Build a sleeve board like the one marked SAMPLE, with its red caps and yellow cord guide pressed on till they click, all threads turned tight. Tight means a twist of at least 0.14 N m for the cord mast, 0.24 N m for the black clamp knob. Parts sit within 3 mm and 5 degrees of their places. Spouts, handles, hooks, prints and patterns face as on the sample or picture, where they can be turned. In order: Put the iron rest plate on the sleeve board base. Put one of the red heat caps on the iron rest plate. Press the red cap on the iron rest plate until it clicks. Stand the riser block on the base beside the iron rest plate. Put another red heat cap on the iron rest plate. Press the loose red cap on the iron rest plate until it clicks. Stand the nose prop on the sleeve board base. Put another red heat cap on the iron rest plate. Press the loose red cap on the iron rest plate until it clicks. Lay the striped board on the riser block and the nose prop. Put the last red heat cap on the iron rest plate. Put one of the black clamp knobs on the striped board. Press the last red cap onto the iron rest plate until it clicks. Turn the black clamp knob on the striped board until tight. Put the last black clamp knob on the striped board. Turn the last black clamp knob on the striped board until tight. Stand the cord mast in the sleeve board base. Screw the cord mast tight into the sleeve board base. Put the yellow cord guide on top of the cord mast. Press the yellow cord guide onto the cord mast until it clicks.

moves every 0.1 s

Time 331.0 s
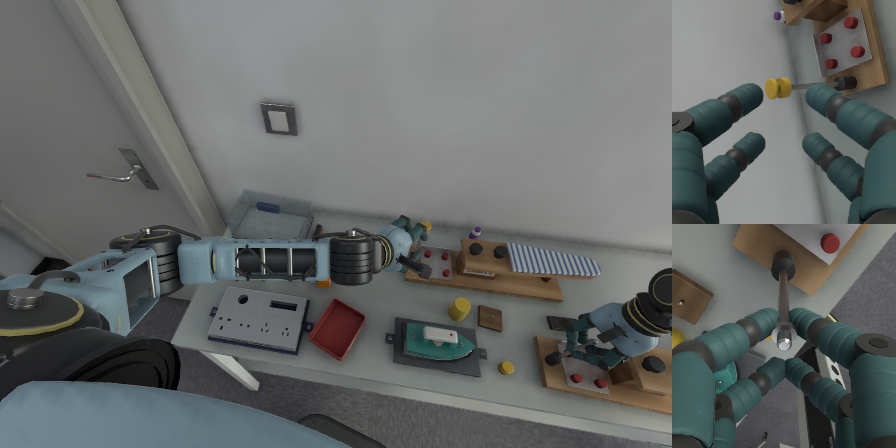C552 R621652294492600496537500407002t519491630i519509631m481506630r481495630e604600222 L540629340562557554471580448025t519521631i519479631m481479631r481521631e429597307 E523552

hold
hold
Rt500507497i499488494m500490495r500510495
R499498499500496500500t500502499i500496498m500496498r500504498
R500498497501482500500t500499500i500501500m500501500r500499500
R502498495501464500500t500497500i500503500m500503500r500497500
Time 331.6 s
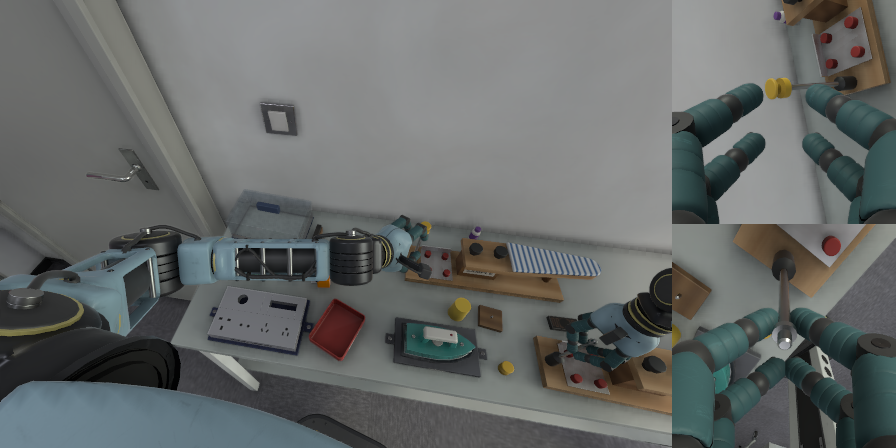C552 R621652294492600496542500409004t519490631i519511631m481507630r481494630e605599222 L540629339562557554471580448025t519521631i519479631m481479631r481521631e429597307 E523552

R504499493501447500500t500495500i500505500m500505500r500495500
R506499493500437500500t500494500i500505500m500507500r500492500
R508499494500432501500t500496501i500504500m500506501r500492501
R509499495500430501500i500502500
R510499498500430501500e513484500
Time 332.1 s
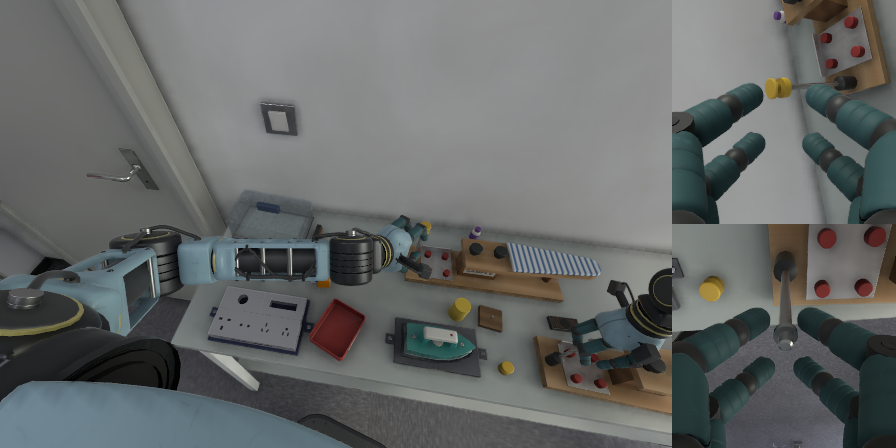C552 R625652291499600491599500488016t519484631i519516631m481514631r481485631e609594221 L540629339562557554471580448025t519521631i519479631m481479631r481521631e429597307 E523552

R510499500501430501500m500502500
R510499502500430501500r500499500
R508499504500430501500m500501500
R507499506500430501500
R505499507501430501500
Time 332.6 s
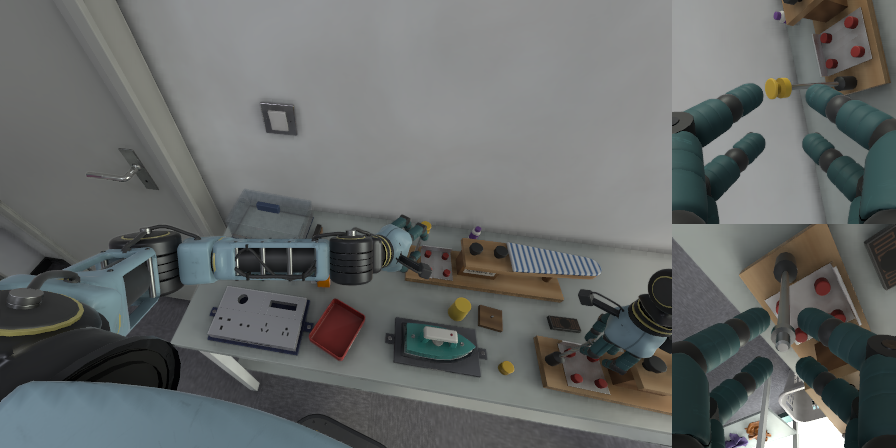C552 R629651293507600494559501581016t519484631i519516631m481516631r481484631e614588221 L540628339562557554471580448025t519521631i519479631m481479631r481521631e429597307 E523552

R503499508501430501500
R501499509501430501500
R499499510501430500500
R497498510501429500500
R495499509500429500500
